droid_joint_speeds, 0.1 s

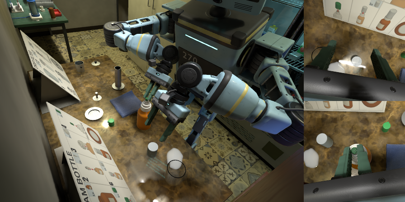R joints 102 21 -93 134 -140 100 100, 409 -30 1012, 66 10 -74, 15 -99 0, 12. L joints 104 38 -76 108 -114 89 62, 549 152 1071, 46 -5 -89, -10 -99 0, 68. Torso joints 468. Base. Camera 840 368 1524, -56 -48 -67, -72 69 11

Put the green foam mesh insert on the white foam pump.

[0.00, 0.00, 0.00, -0.01, 0.00, 0.00, 0.00, 0.74, 0.00, 0.00, 0.00, 0.00, 0.00, 0.00, 0.00, 0.38, 0.000, 0.000, 0.000, 0.00]
